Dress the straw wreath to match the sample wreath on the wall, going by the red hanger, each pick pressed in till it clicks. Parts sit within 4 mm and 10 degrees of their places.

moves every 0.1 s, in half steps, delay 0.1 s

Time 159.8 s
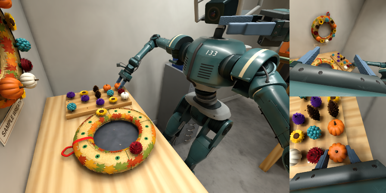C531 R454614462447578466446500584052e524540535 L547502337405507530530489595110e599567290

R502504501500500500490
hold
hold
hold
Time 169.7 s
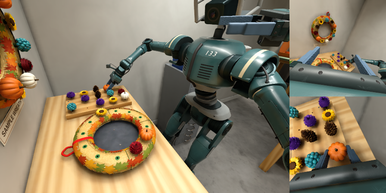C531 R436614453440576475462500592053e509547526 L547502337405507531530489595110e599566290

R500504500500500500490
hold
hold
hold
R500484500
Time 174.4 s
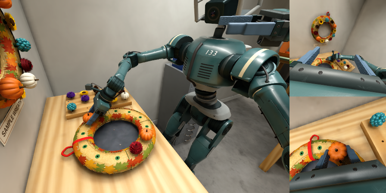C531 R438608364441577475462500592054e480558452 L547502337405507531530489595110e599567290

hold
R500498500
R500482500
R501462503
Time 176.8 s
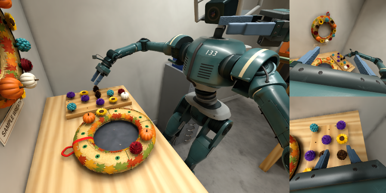C531 R419598443446574459440500580054e501546519 L547502337405507531530489595110e599567290

R500510500500500500500
hold
hold
R500500500
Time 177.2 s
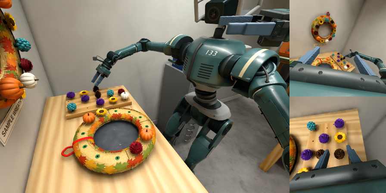C531 R419600444446574459440500580054e501547520 L547502337405507531530489595110e599567290

R500504500
R500524500
R500548500
R500560500
R498554499
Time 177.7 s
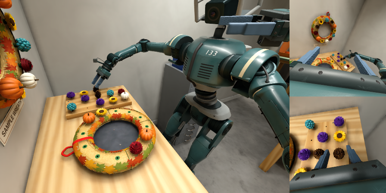C531 R419605444446574459440500580054e501548519 L547502337405507531530489595110e599567290

R500536500
R500520500500500500460
R500508500500500500460
R500506500500500500460
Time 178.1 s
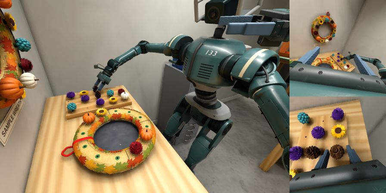C531 R419613444446574459439500580052e500550518 L547502337405507531530489595110e599567290

R500504500500500500460
R500504500500500500490
R500504500500500500490
R500504500500500500490
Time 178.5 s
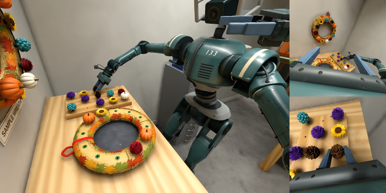C531 R419614444446574459439500580037e500551518 L547502337405507530530489595110e599567290

R500504500501500498490
hold
hold
R500504500500500500500
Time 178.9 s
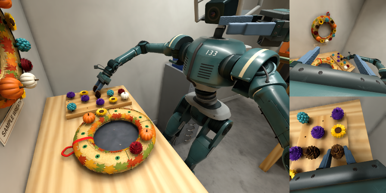C531 R419614444446574459440500580037e499551517 L547502337405507531530489595110e599567290

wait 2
R500484500
R500462500
R501434496
R504418488
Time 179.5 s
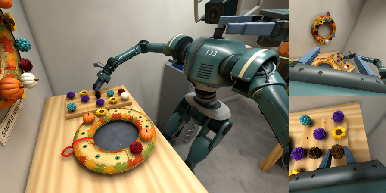C531 R419609444446574459440500580037e500550518 L547502337405507531530489595110e599567290

R509418462
R514426434e477488477
R515444411e462492457
R519460399e455494445
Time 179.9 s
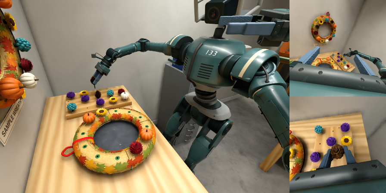C531 R421592434446574459440500580037e498547517 L547502337405507530530489595110e599567290

R521474395
R522480394
R522484391
R520488390
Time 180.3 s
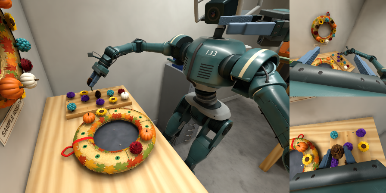C531 R425587412447574459439500580037e489546504 L547502337405507530530489595110e599566290

R520488390
R521488393e471498412
R521488393e476494408
R521490393e481490404
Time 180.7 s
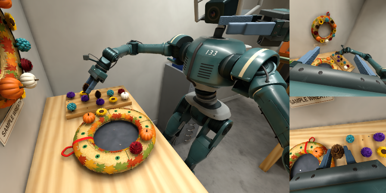C531 R429584388447574459439500580037e481547486 L547502337405507530530489595110e599566290

R522490391
R523490389
R523498392
R521510395
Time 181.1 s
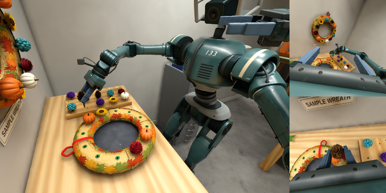C531 R434582365447574459439500580037e478546464 L547502337405507530530489595110e599566290

R519530406
R516548421
R509556452
R503556478
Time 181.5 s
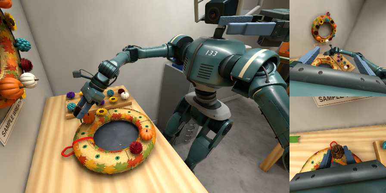C531 R437589346447574459439500580037e480548445 L547502337405507530530489595110e599566290

R500542493
R501526498
hold
R501504503
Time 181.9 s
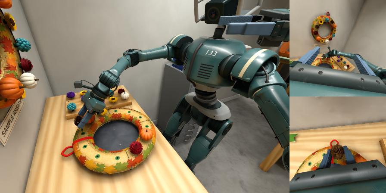C531 R438597345447574459439500579037e482553441 L547502337405507530530489595110e599566290

hold
hold
R500508500
R500518500
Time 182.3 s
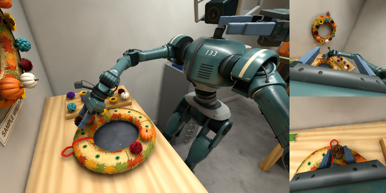C531 R438597345447574459439500579037e482553442 L547502337405507531530489595110e599567290

R500528500
R498532499
R500534500
R500538500
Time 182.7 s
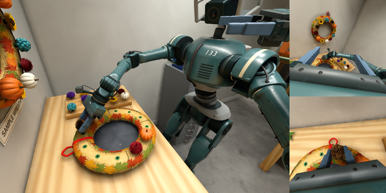C531 R437603345447574459439500579037e482555441 L547502337405507531530489595110e599567290

R500534500
R500528500
R500508500
R500496500
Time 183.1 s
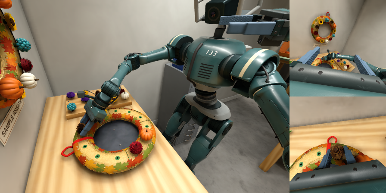C531 R437608345446573458439501579038e483558441 L547502337405507531530489595110e599566290

R500494500
hold
R500492500
hold
R500492500502500501512
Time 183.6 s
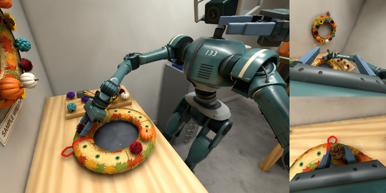C531 R438608345447574459439501579040e483558441 L547502337405507531530489595110e599567290

hold
hold
hold
R500500500500500500500
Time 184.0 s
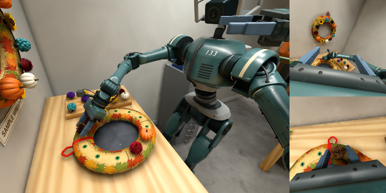C531 R437606345447574459439500579052e483557441 L547502337405507530530489595110e599566290

R500484500
R499462502
R493440510
R485432521500500500508
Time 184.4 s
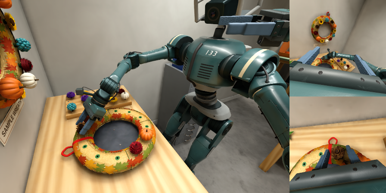C531 R437603345447574459439500579052e482556441 L547502337405507531530489595110e599567290

R467448545e484470540
R450476565499500502500e484484559
R438494579e485494567
R438504579e491502566
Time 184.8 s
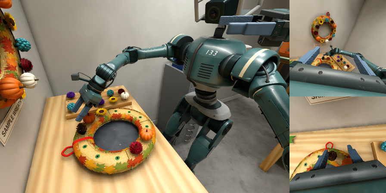C531 R431592354446574459439500579060e479550450 L547502337405507531530489595110e599567290

R439506577499500502500e495502564
R437508581499500502500
R438508579
R437508581499500502500
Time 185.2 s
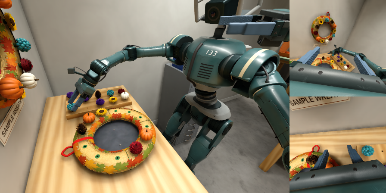C531 R418593370445573458439500579060e478551463 L547502337405507531530489595110e599567290

R443510575
R447514570499500502500
R458520554
R471526538
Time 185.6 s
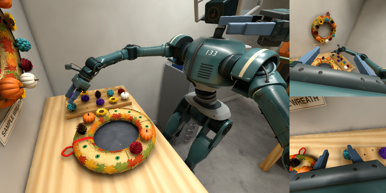C531 R406595387445572458439500579060e479552473 L547502337405507531530489595110e599567290

R486524517
R495518507
R500510500
hold
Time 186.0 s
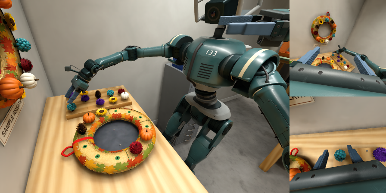C531 R402600392445572457439500579060e479554474 L547502337405507531530489595110e599567290

hold
hold
R500524500
R500548500
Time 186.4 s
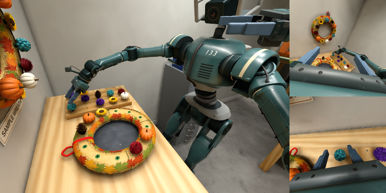C531 R402601392444572458439500579060e479554474 L547502337405507531530489595110e599567290

R500560500
R500554500
R500538500
R500520500500500500460
